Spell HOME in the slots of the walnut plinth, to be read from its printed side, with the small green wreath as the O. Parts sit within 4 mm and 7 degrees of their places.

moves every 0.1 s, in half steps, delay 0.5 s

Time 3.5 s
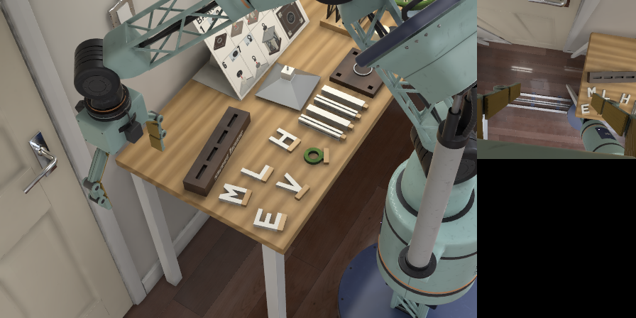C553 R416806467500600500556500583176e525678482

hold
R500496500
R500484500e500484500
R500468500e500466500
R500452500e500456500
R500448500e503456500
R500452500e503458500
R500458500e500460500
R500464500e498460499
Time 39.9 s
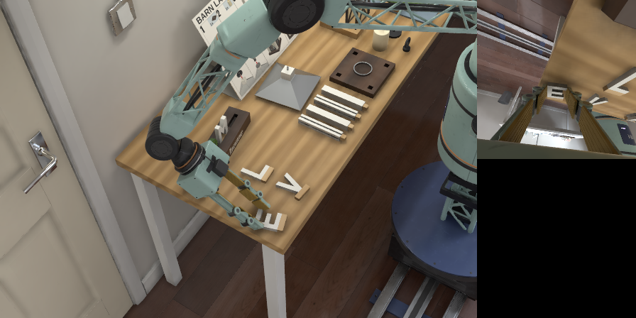C553 R482884490563575480530501596050e508736531

R495458569508514543500
R493458580511514543500
R493456590514516543500
R492458600518516544500
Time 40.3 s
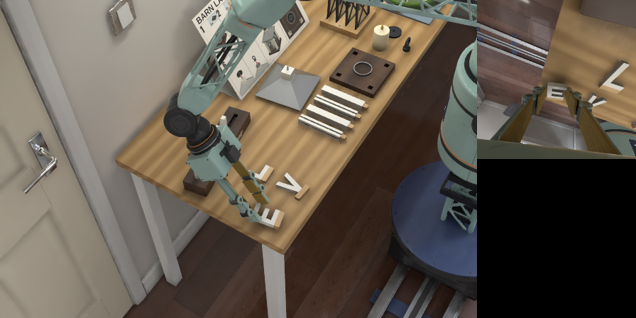C553 R482878496540587473538511592051e519712538

R491460605521514543500
R490464606525514542500
R492472592524512533500
R494486560518506522500
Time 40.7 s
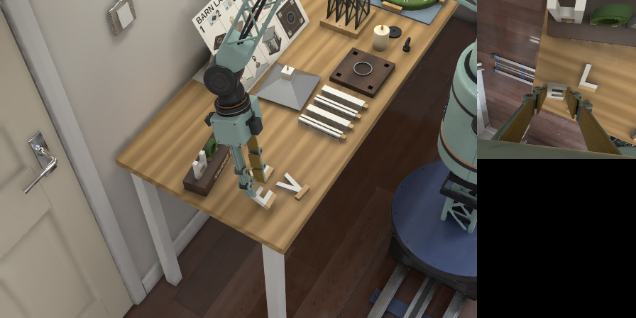C553 R480869512507596474544520588051e536688548

R496500530511502515500
R501508527510502510500
R501502530510502510500
R499500530508502509500
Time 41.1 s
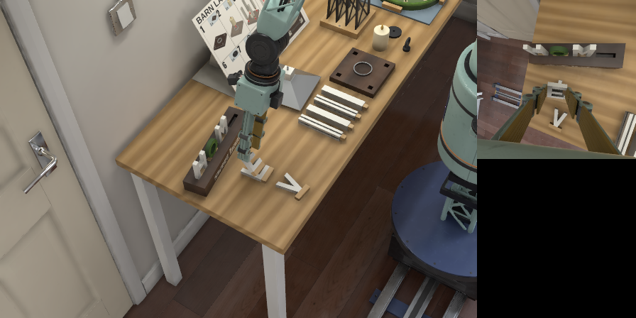C553 R478861535476596488547522586051e550673555

R500502531509504508500
R497498529510504510500
R494496539514504517500
R488492568524504528500
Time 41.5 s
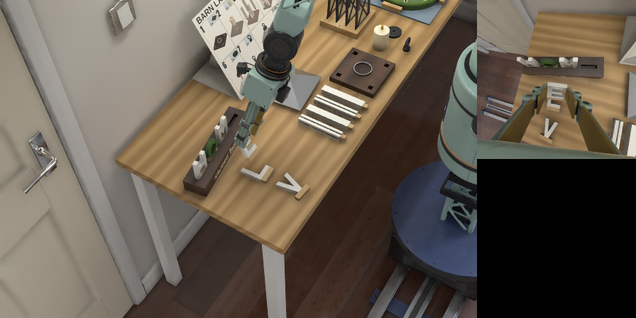C553 R477859541466594495546521587051e552671554

R482492584534504534500
R479496579539504535500
R481504560538502529500
R482506540535502524500
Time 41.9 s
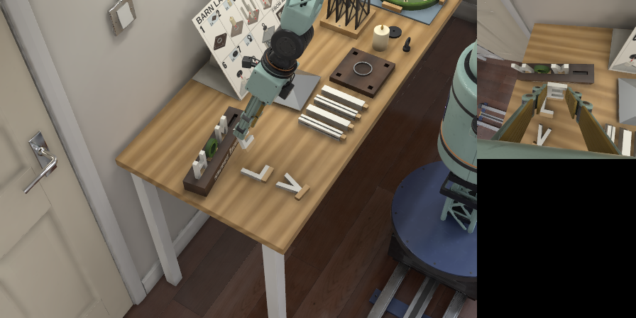C553 R476858548459591502546519587051e553671555

R485506521527500517500
R491508508518500512500
R495506503512500507500
hold
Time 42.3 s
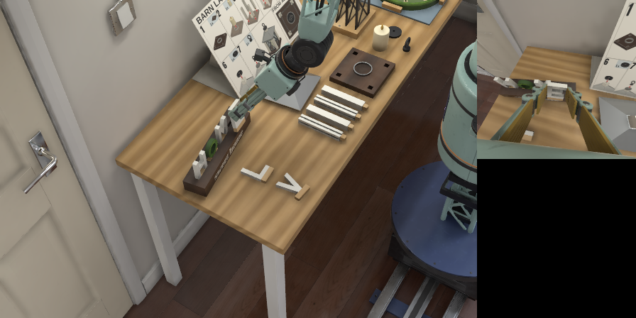C553 R473857564440577521543509590051e547676552

hold
hold
R500510497499500502500
R501520498499502502500
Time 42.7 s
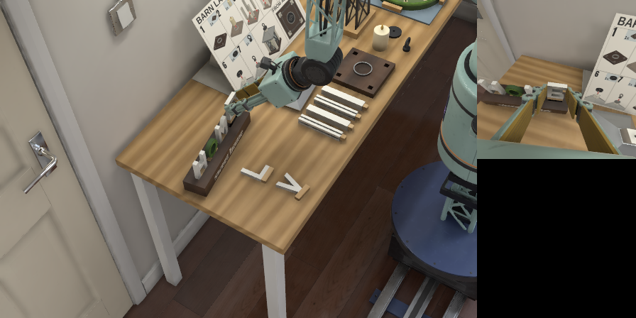C553 R471858568433568530541500591051e540683545

R500522500
R500518500
R500512500
R500510500
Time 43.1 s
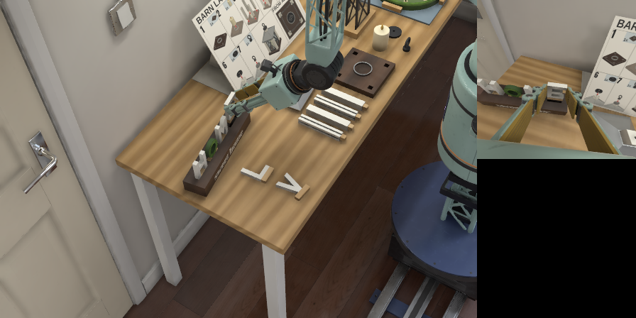C553 R471859568433567531542500591051e539685544

hold
R500504500
hold
hold
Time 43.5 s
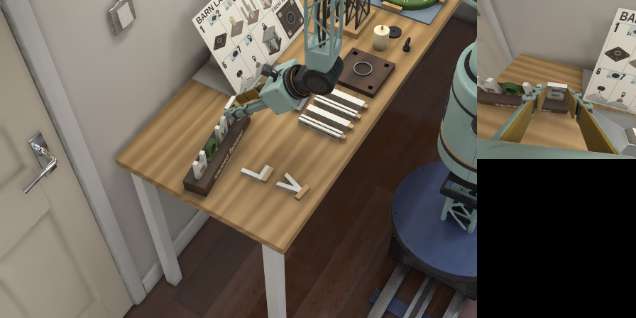C553 R471863567432567532543500591051e536689543

R500508500
R500516500
R500514500
R500506500500500500510
R500504500500500500506
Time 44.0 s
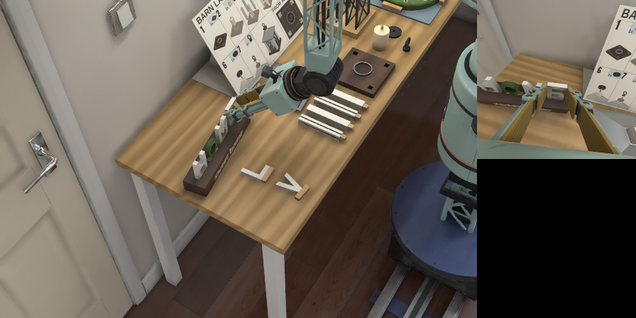C553 R471864568433567531543500591051e535689543

hold
hold
R502498501
R511488496
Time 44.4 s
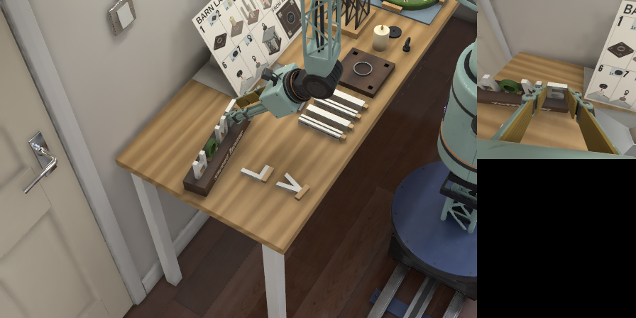C553 R471866568432566532542500591051e533692542

R519476490
R522458489
R520444491501500498523
R520430491
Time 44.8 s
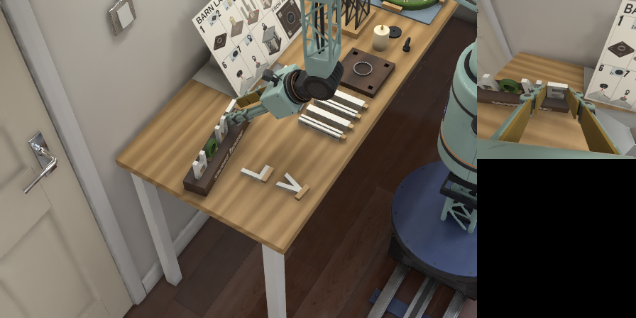C553 R471866568432566532543500590057e533692542

R520422488
R519432493
R515450494498500499500
R505476497
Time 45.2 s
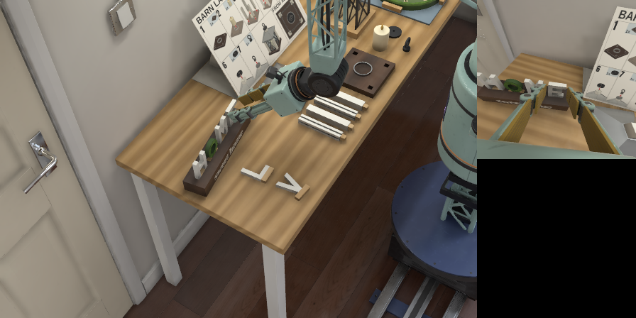C553 R474860566432566532542500591057e541684541

hold
hold
hold
R502498501
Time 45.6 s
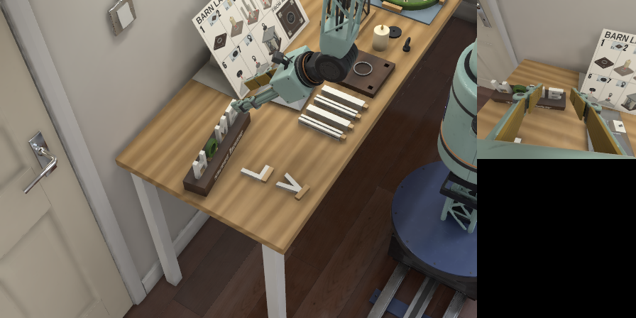C553 R479845564432567531542500591080e555671544

hold
hold
hold
hold
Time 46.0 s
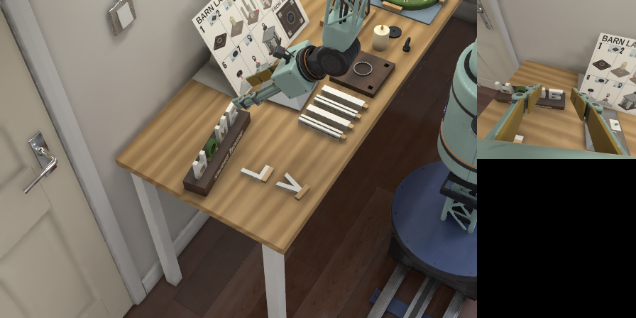C553 R479843564432567531542500591080e556670544

hold
hold
hold
hold
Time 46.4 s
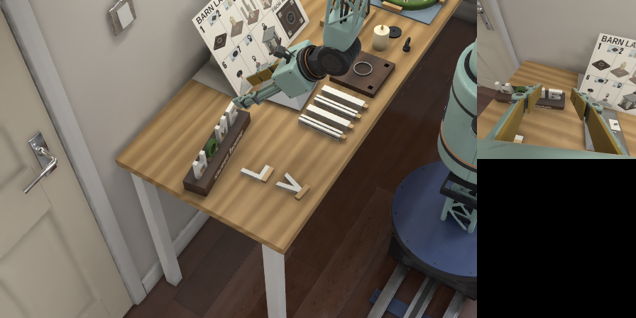C553 R479843564432567531542500591080e556670544

hold
hold
hold
hold
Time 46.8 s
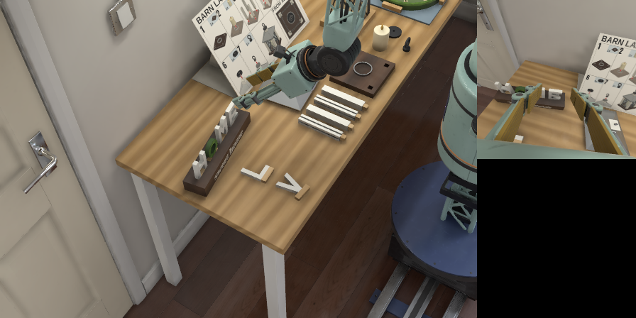C553 R479843564432567531542500591080e556670544

hold
hold
hold
hold
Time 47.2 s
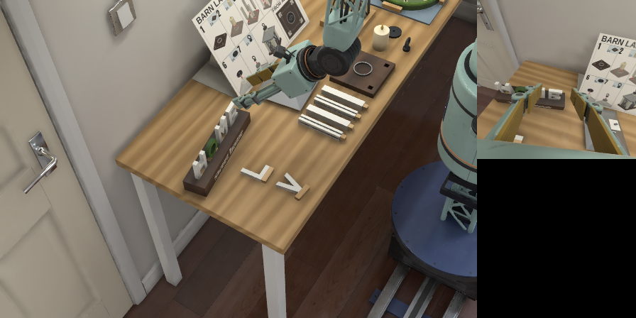C553 R479843564432567531542500591080e556670544

done
